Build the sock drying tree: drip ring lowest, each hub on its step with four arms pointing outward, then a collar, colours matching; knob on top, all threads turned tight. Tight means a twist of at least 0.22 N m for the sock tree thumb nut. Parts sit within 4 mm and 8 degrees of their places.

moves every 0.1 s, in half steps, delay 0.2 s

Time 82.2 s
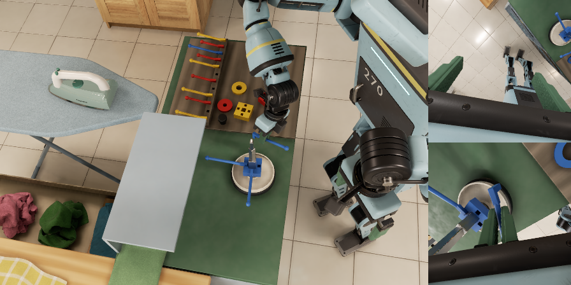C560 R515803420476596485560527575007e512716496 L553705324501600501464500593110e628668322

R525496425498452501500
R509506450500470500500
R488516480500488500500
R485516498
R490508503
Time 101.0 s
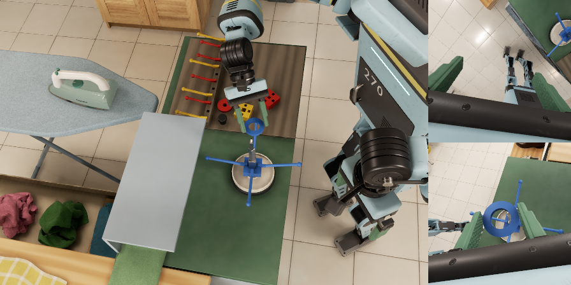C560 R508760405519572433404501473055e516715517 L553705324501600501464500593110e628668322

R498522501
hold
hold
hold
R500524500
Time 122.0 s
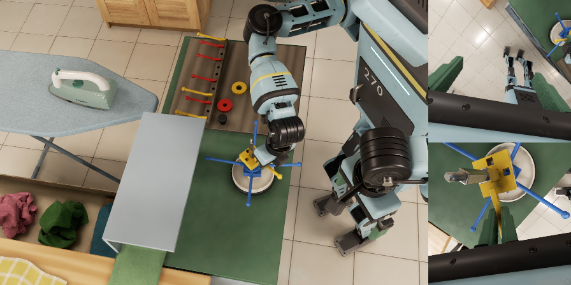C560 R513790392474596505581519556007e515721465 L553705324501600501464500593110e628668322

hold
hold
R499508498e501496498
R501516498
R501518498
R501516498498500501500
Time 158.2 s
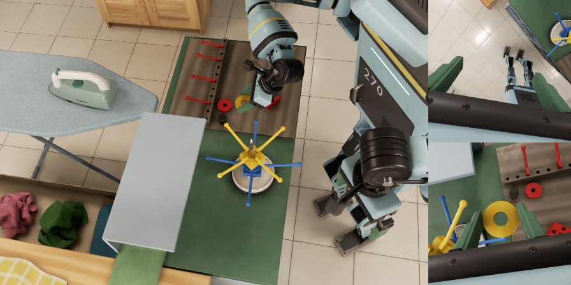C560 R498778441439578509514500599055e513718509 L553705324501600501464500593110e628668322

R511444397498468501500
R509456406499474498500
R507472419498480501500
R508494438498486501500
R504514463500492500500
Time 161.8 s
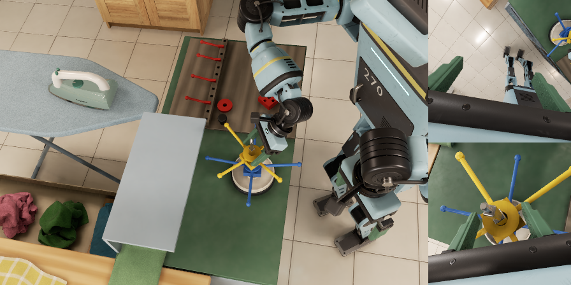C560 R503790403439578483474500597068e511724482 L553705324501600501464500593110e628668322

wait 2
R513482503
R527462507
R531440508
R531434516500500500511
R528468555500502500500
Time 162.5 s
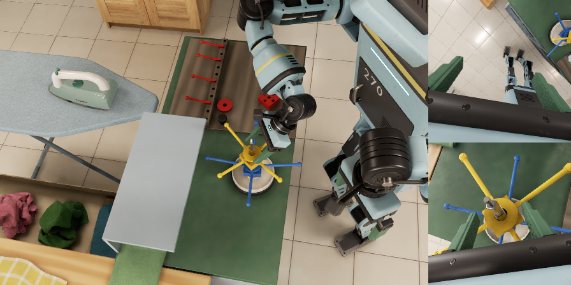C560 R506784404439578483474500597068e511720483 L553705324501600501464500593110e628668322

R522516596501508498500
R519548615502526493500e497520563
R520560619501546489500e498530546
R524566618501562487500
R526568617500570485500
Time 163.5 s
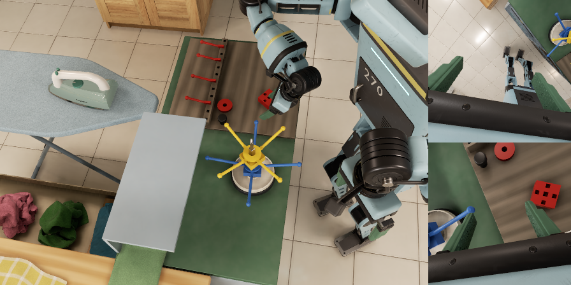C560 R520802457457587524551501586079e513735514 L553705324501600501464500593110e628668322

R516544566496532495500e524518558
R512542542497518497500
R506536521499508498500
R502520506
R500506500
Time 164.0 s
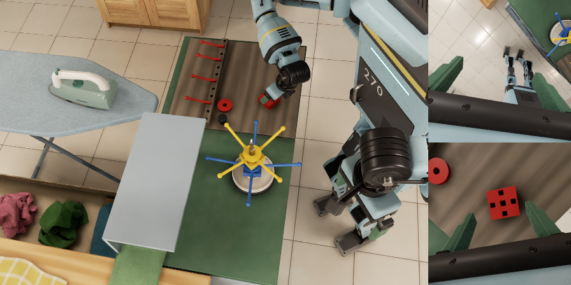C560 R524814474471590532575500566079e518740527 L553705324501600501464500593110e628668322

hold
hold
R498516501
R498530501
R500536500
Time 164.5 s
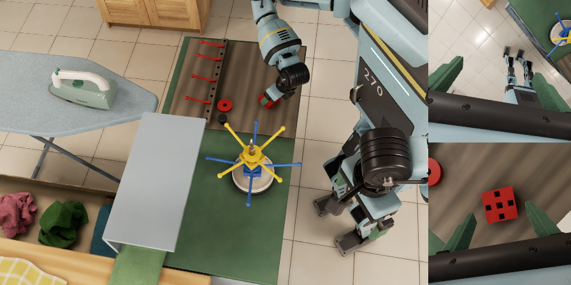C560 R524818475472590533576500565079e518743527 L553705324501600501464500593110e628668322

R499536498
R499530498
R500522500
R500512500
hold
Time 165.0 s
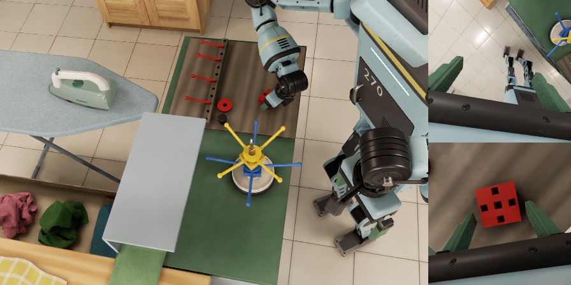C560 R524826475472590533576500565079e518747525 L553705324501600501464500593110e628668322

hold
R501500502500500500460
R501500502500500500460
R500500500500500500460
R500500500500500500460
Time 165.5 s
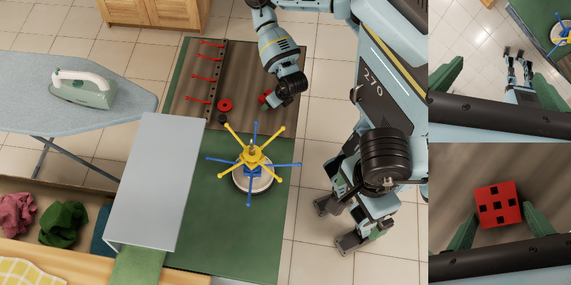C560 R524827475472590533576500565065e518748525 L553705324501600501464500593110e628668322

R500500500500500500490
R500500500500500500490
R500500500500500500490
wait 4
R500480500
R499456496
R493440481500510500500
R486432464500526500500e482466466
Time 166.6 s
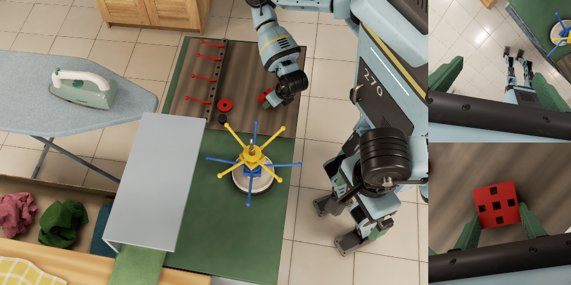C560 R524824475472590533576500565057e519747526 L553705324501600501464500593110e628668322

R478428444500546500500e473466441
R475426430500562500500e470454423
R478430427502570499500e474442420
R479432431500572500500e484442428
R482438436500572500500e492442440
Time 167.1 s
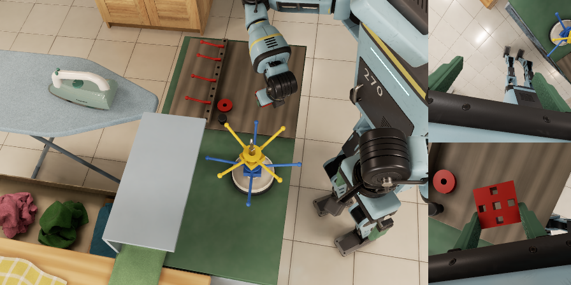C560 R519805462486590541595500532057e513737515 L553705324501600501464500593110e628668322

R483442438500572500500e494452448
R483442438500574500500e497468457
R485444440500574500500e498480463
R483444438500572500500e501482466
R483446438500572500500e502482468
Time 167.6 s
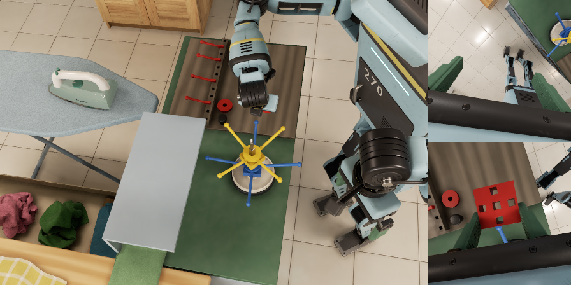C560 R515788444516590541593500463057e511724498 L553705324501600501464500593110e628668322

R482444434500572500500
R481444433500572500500
R478440429500572500500
R475438426498572501500
R474440422499568502500e510472460
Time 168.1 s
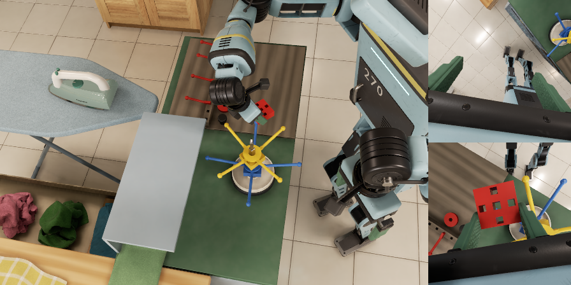C560 R510772426539590522547501412057e511719489 L553705324501600501464500593110e628668322

R472450423500560500500e510474454
R475474432500546500500e509490456
R479504448500534500500e504508463
R488516470498520501500e502510483
R497528490e497512497
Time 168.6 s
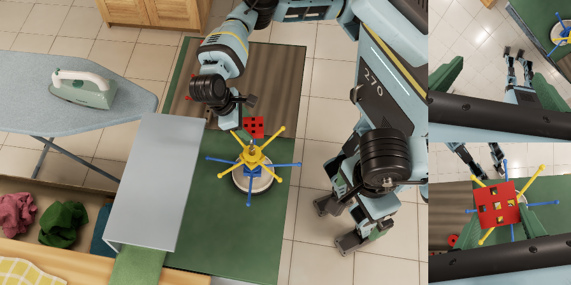C560 R503761406544590498494501400057e513714478 L553705324501600501464500593110e627668322

R500522500
hold
hold
hold
R501512502502500499500
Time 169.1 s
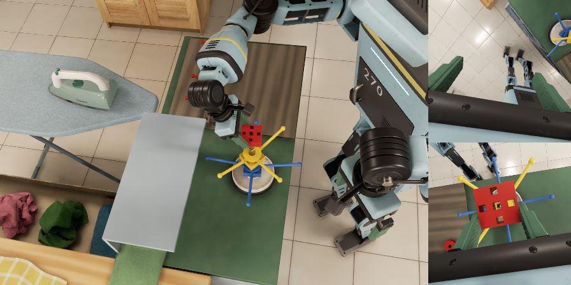C560 R502764404544590495489500401057e513716476 L553705324501600501464500593110e628668322

R501524502
R500530500
R500528500
R500522500
R500518500
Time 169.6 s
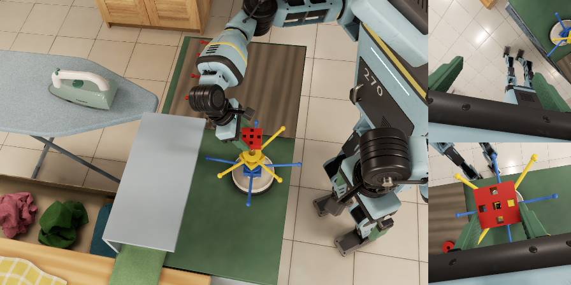C560 R502770404544590496489501401057e513718475 L553705324501600501464500593110e628668322

R500512500
hold
hold
R500518500
R500536500
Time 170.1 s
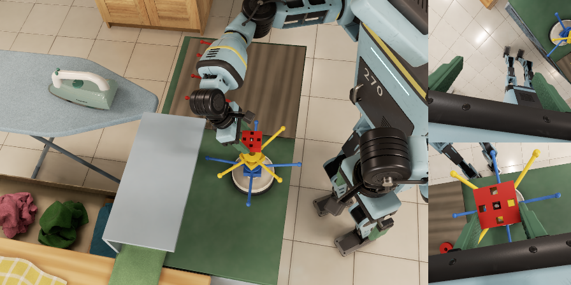C560 R502773404544590496489501401057e512720476 L553705324501600501464500593110e628668322

R500540500
R500530500
R500516500
hold
hold
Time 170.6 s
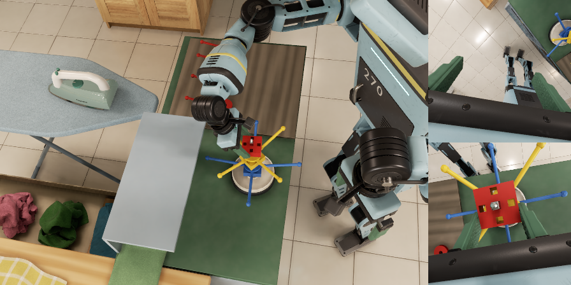C560 R502780404544590496489501401057e512724476 L553705324501600501464500593110e628668322

hold
R500502500500500500512
hold
R502500499501500502500
R500498500
hold
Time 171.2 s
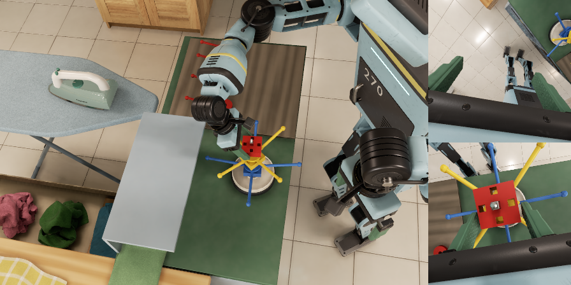C560 R502781404544590496488501401069e512725476 L553705324501600501464500593110e628668322

hold
hold
hold
R492480500
R482456503
R476430504e508464490
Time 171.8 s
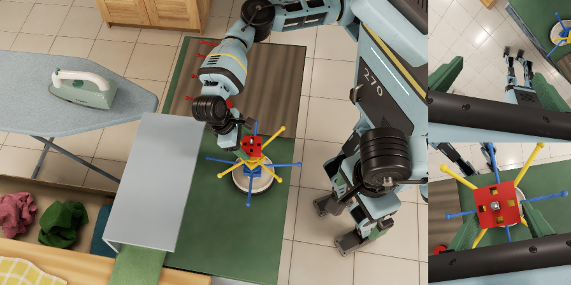C560 R502780404544590496489501401069e512724476 L553705324501600501464500593110e628668322

R475424515502500499460e507458494
R469464554503502503460e497476534
R462516596505502505460e488500576
R457544616505502505472e490510590
R460556617508504506500e492516585
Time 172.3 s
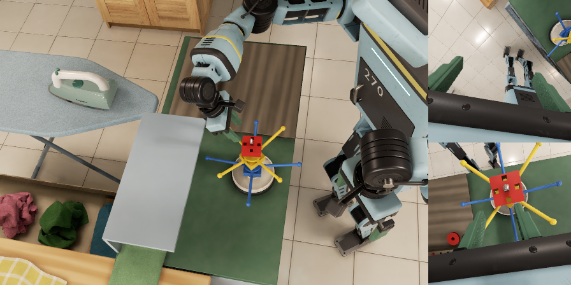C560 R493768415541591497487503401032e512717483 L553705323501600501464499593110e628668322

R461556613508504508500e499516579
R460560611508504508500e501520572
R460560611510504508500e504520565
R459562613510504508500e506522560
R459558613508502508500e509520556
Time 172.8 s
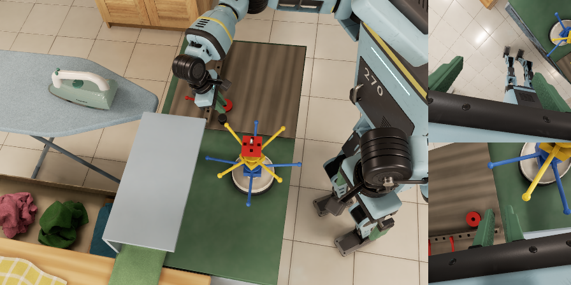C560 R482784446535593503483509402018e511722504 L553705324501600501464499593110e628668322

R461556613508502508500e509518549
R461560613510504506500
R460558611510504506500
R461554606508504506500
R465552599508502506500
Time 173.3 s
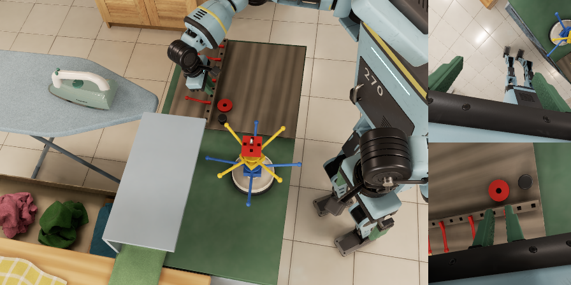C560 R471800477530595509479516403018e514729517 L553705324501600501464500593110e628668322

R470546585505502505500e504518513
R475538569503502503500e502514506
R485534550503500503500
R494530531
R500520515
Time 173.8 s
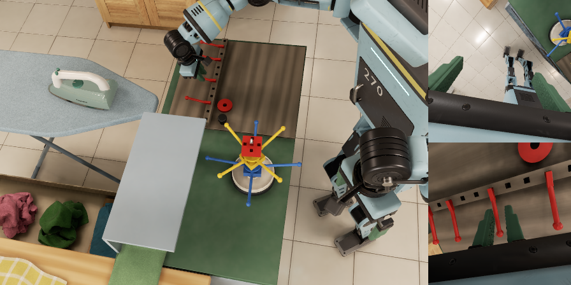C560 R463812498527596513477519405018e515735521 L553705324501600501464500593110e628668322

hold
hold
hold
R504518501500502500500
R507534504
R509538504
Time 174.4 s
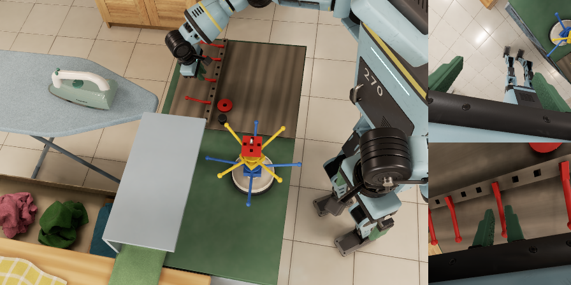C560 R463815500526596513477519405018e515736521 L553705324501600501464500593110e628668322

R507528502
R505516503
hold
hold
R500500500500500500482
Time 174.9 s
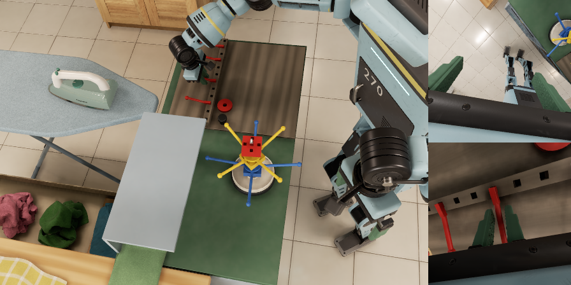C560 R465823501527596513476519405018e516740521 L553705324501600501464500593110e628668322

hold
hold
hold
hold
hold
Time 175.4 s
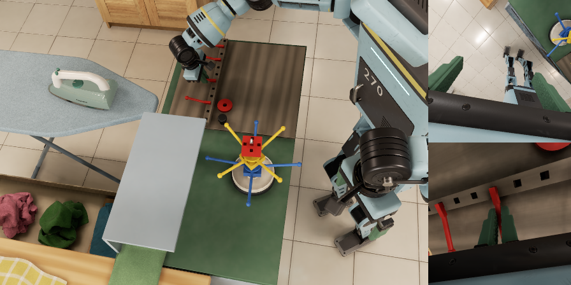C560 R465823501526596513476519405007e516740522 L553705324501600501464500593110e628668322

R500488500
R500476500
R500464500
R502458499
R502448493500496500500
R505438482500490500500e502462506
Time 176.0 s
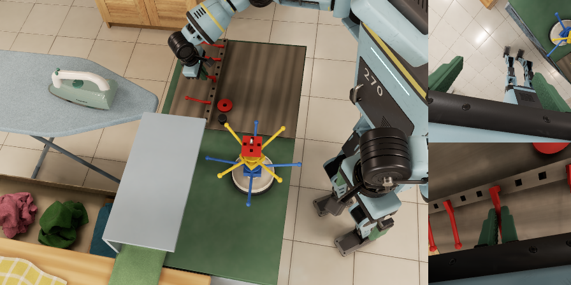C560 R465817501526596513476519405007e516737523 L553705324501600501464500593110e628668322

R514432459502480499500
R521432434500472500500
R527440411500464500500
R531448400500458500500
R533454395500454500500e486468456
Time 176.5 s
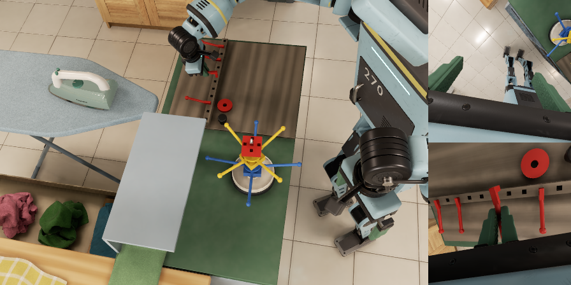C560 R469798487522596518497519402007e517726523 L553705324501600501464500593110e628668322

R535456395500450500500e486468448
R535458393500448500500e486472442
R532456391500446500500e488474435
R533458393500444500500e489476430
R532458391498444501500e494474427
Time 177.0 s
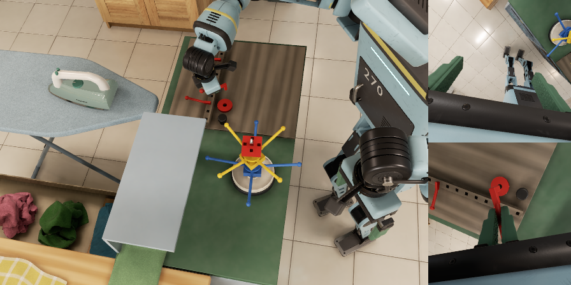C560 R478787461512596526538520410007e514720512 L553705324501600501464500593110e628668322

R532460391500444500500e497476422
R532456390498446501500e501476421
R534460391498448501500e504480418
R534456391498450501500e510480416
R534456391500454500500e517480412
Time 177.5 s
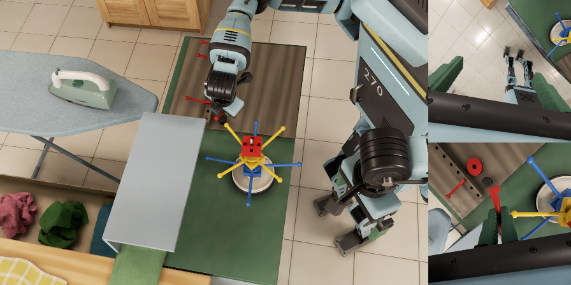C560 R487775432497596528579520441007e512713492 L553705324501600501464500593110e628668322

R534460391500458500500e522484409
R534460389499462502500e529486409
R532464391499470502500e533490408
R532474400498482501500e537498409
R530488415e537506417
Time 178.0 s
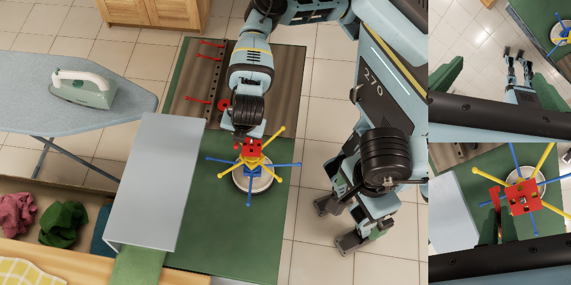C560 R498763398485596524596520480007e520707462 L553705324501600501464500593110e628668322

R518514452
R509544487
R501544512
R500528521
R502514516
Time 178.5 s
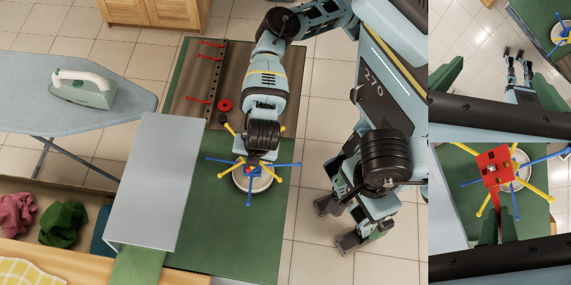C560 R502768388484596523596520482007e523711452 L553705324501600501464500593110e628668322

hold
hold
hold
R498506501501498498500
R498512501
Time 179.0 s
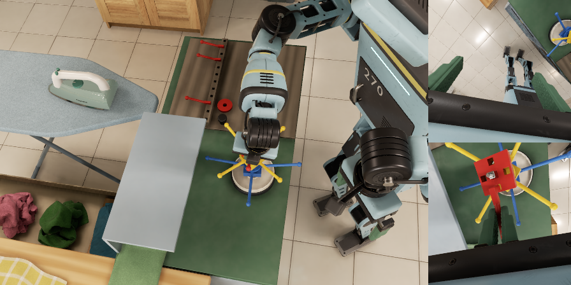C560 R503770390484596523596520482007e522712454 L553705324501600501464500593110e628668322

R500516500
R500514500
R500510500
hold
hold
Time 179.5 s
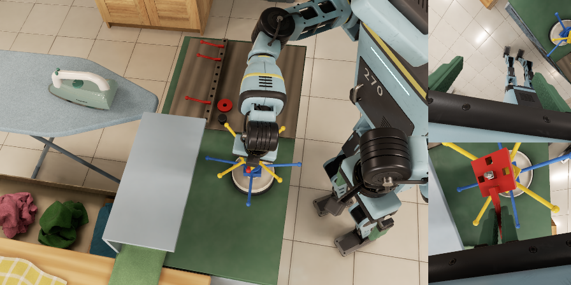C560 R503773390485596523597519483007e522714453 L553705324501600501464500593110e628668322

hold
R499508498
R499516498
R499520498
R499516498
hold
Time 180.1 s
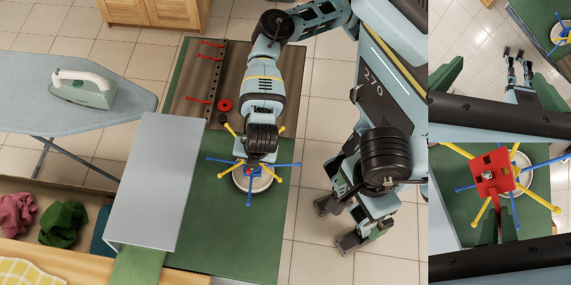C560 R503776390485596524597519483007e521716453 L553705324501600501464500593110e628668322

hold
hold
R499502498500500500515
R498500501
R498498501500500500500
hold
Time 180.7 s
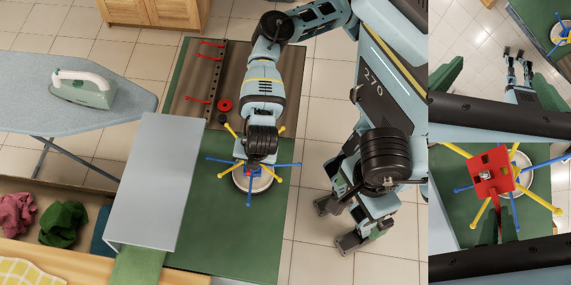C560 R503777390485596524597519483013e521716453 L553705324501600501464500593110e628668322

hold
hold
hold
hold
R505480495e507484494
R506456492e512472492
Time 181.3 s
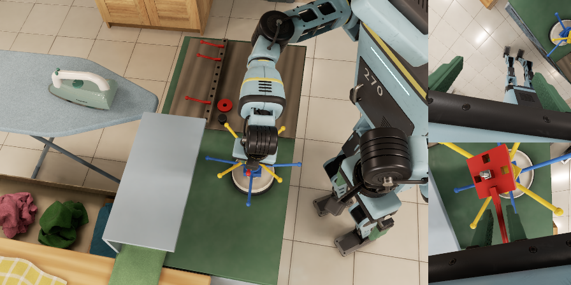C560 R502776390485596524597519483022e521716453 L553705324501600501464500593110e628668322

R499440502500506500500e509468502
R486442525500514500500
R461476561500522500500
R441512593500528500496
R434536607502532499500e463512583
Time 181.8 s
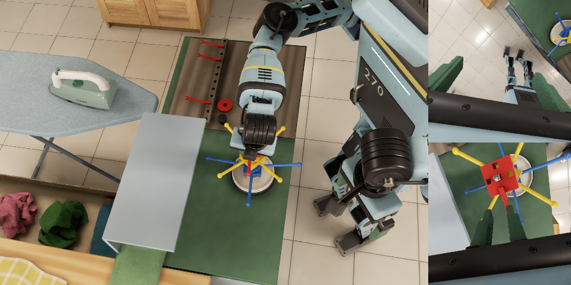C560 R501764392486596525595520476022e523710454 L553705324501600501464500593110e628668322

R436542605502536499500e472514578
R437542602500538500500e475520575
R440540604500540500500e481522574
R444544607502542499500e484526571
R447542608500544500500e488524570
